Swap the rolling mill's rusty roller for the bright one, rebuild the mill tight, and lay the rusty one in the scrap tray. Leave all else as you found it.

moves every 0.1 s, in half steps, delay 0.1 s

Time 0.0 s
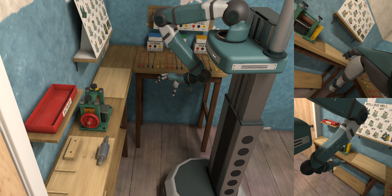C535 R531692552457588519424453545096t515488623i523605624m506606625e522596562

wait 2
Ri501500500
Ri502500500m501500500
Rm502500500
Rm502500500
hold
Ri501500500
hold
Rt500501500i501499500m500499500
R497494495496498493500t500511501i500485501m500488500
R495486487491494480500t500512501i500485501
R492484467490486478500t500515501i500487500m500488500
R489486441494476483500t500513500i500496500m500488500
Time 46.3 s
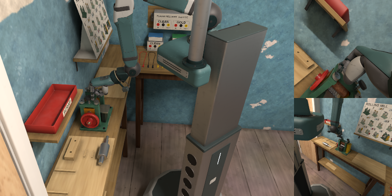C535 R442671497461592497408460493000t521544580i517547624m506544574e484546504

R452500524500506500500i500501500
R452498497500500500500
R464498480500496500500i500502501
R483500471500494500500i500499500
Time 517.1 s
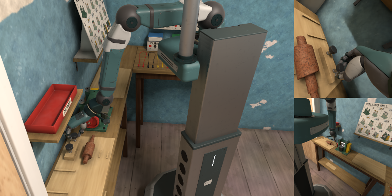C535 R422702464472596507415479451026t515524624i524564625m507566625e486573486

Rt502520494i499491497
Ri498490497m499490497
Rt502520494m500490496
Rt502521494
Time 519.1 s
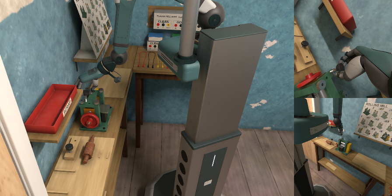C535 R434661496472595512408477469024t515526624i525563625m507565625e495531504

R508506597501520498500
R507514587501518498500
R505516571500516498500
R503520547500510498500
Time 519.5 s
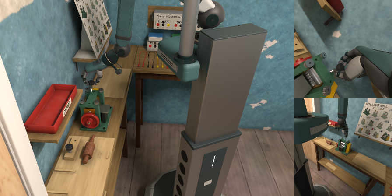C535 R437661516476596516404478483024t515526624i525563625m507565625e495530515

R502522526
R501514512500502500500
hold
Rt504528490i497488496m499488495
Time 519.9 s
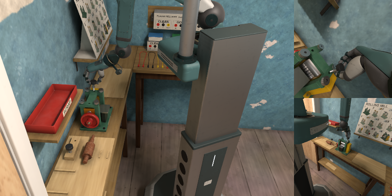C535 R437665522477596517403479488024t515526624i525563625m507565625e494533519

hold
hold
R501502498502496493500
R501506496505494488500
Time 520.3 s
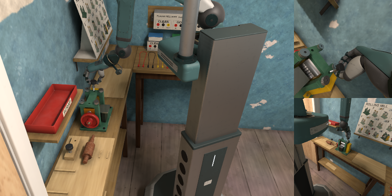C535 R437665522477596517403479489024t516526624i524564625m506565625e494534519

R498506499
R497506503
R495506503
R495506503
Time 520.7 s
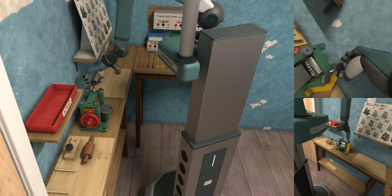C535 R437667522482597519402484486024t516526624i524564625m506565625e494534519

R498508500
R500508500
R500504500500500500500
hold
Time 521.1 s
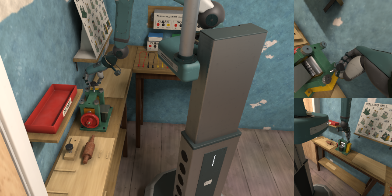C535 R437668523482597519402485486024t516526624i524564625m506565625e493535519

hold
R500510500t502527490
R500518500
R500512500
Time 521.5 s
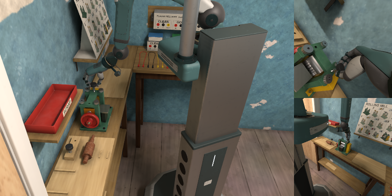C535 R437670523482597519402485486024t516526624i524564625m506565625e492536519

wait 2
Rt501514496i499493498m500494498
Rt500500501i500499500m500499500
R499504502t500498500i500502500m500502500
Rt500497500i500505500m500504500
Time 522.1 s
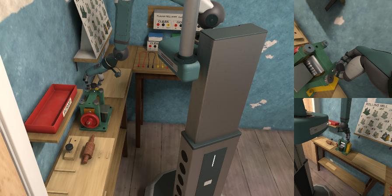C535 R437670522482597519402485486026t516524625i524564625m506565625e492537519

Rt500493499i500510500m500510500
R500500500i500510500
Rt499496500i500506500
Rt499499500
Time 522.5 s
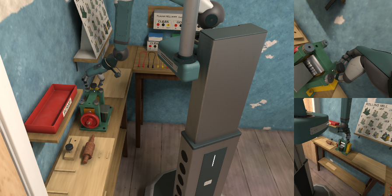C535 R437671523482597519402485486042t516517624i524574625m506574625e492537519

Rt499501500
Rt500501500
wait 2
R500476494t500499500i500502500m500502500
R500456484500498500500
R498466451498490500500
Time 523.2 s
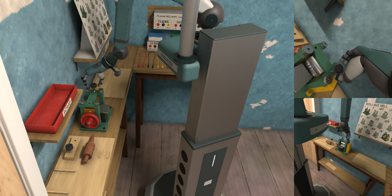C535 R436667522482597519402485485044t515518624i524576625m506576625e492536518

R498486416499484502500
R494500401497482503500
R493508397497482503500
R491522399495482505500
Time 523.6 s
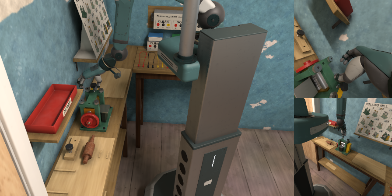C535 R435665504479597515405483474045t515517624i524577625m506577625e494532510

R491536407496484507500
R491542424495486505500
R491544440497490505500
R490546445497492505500
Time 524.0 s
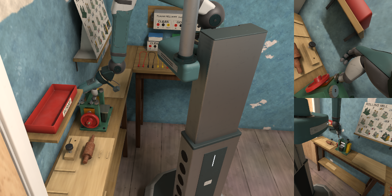C535 R433673486473596510409478464045t515517624i524577625m506577625e491540499

R487548437495490503500
R482552426496490501500
R479554417496488499500
R476550413498488499500
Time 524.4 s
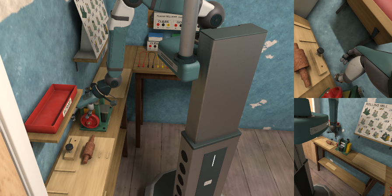C535 R429684471471596505412476458045t515517624i524577625m506577625e488553491

R476546413497488497500
R477540417499490496500
R480532427499490496500
R487520446499494496500
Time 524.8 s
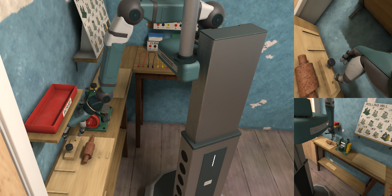C535 R423694453474597502416478451045t515517624i524577625m506577625e488565482

R494512467500496498500
R498506484
hold
hold
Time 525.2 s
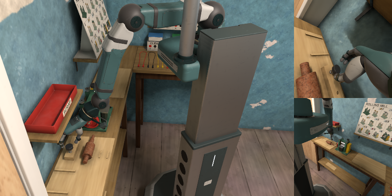C535 R422697447475597501417479449045t515517624i524577625m506577625e489570478

R500498500
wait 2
R498512499
R496526499
R498526499
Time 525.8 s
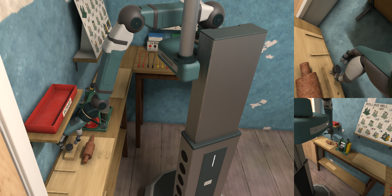C535 R421698446475597501417479449045t515517624i524577625m506577625e489571478

R498518500
R500510500
hold
hold
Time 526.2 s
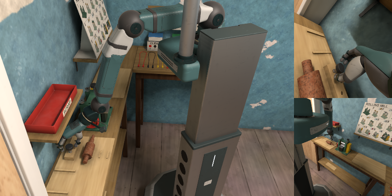C535 R421702446475597501417479449045t515517624i524577625m506577625e489576478

Rt500505500i500496500m500496500
hold
Ri500496500m500496500
Rt500503500i500496500m500496500
Rt500503500i500496500m500496500
Ri500496500m500496500
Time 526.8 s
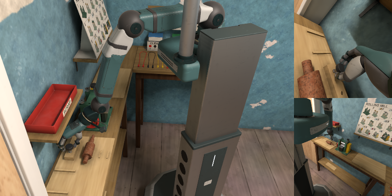C535 R421702446475597501417479449035t515522624i524572625m506572625e489576478

Rt500503500i500496500m500496500
Rt500503500i500496500m500496500
Rt500503500i500496500m500496500
Rt500498500i500496500m500501500
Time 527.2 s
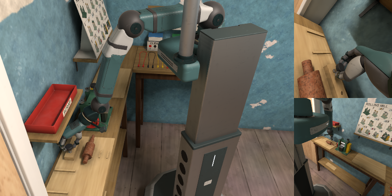C535 R421702446475597501417479449028t515524624i524567625m506568625e489576478

Rt500505499i500499499m500498499
Rt501517496i499494498m500494497
Rt502526492i498491497m500489496
Rt502519495i499492498m500492497
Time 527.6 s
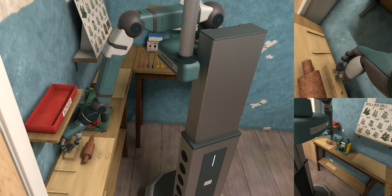C535 R421702446475597501417479449025t515526624i524566625m506567624e489576478

Rt502519495i499491498m500491497
hold
Rt502520494m500490497
Rt502521494
Ri498491497
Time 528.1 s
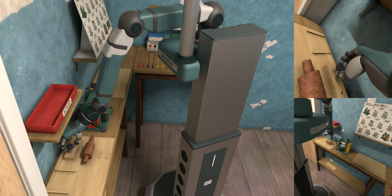C535 R421702446475597501417479449024t515526624i524565625m507566625e489576478

R500496500t503522493i498490497m499490496
R500478500t503523493m499489496
R501458506
R508456531499504502500t503525492i498489497
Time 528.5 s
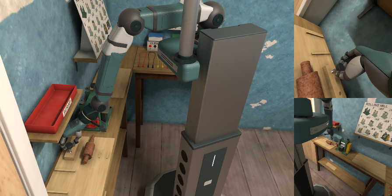C535 R421699447475597501417479449024t515526624i524565625m506566625e489574478

R514462558497510505500t503527490i498488496m500488495
R522470579497512505500t503527491
R525470591498514507500
R525466591498516509500m499488495
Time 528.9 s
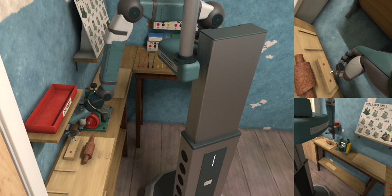C535 R424690460472596501414475456024t516527624i524565625m507566625e488564483

R524458587498514507500
R521450577500514506500
R518444566499512504500
R516446548500508502500
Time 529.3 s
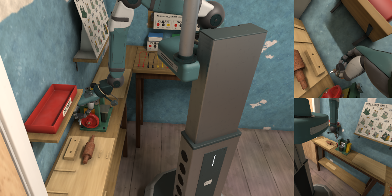C535 R430680478466594502411469465024t516527624i524565625m506566625e487554492

R513450536500506502500
R512442538500508500500
R513438546501510496500
R515452554501510489500
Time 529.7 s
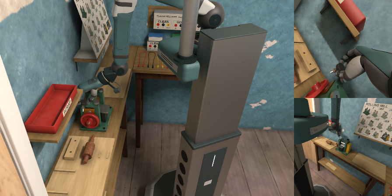C535 R433668486466594504410469471024t516527624i524565625m506566625e490542498

R513474554504510483500
R510498539502508485500
R503514522
R500514508501502498500
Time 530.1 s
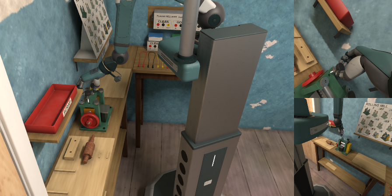C535 R436664496476597507405478477024t516527624i524565625m506566625e494532504

hold
hold
hold
R501502504497504488500
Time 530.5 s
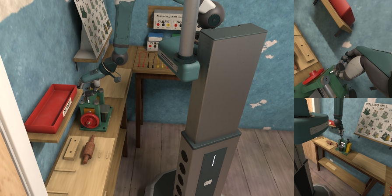C535 R436665496476597508405479477024t516527624i524565625m506566625e494534505

R501504504493508481500
R499504502495506487500
R497506503
R495506503500500500500
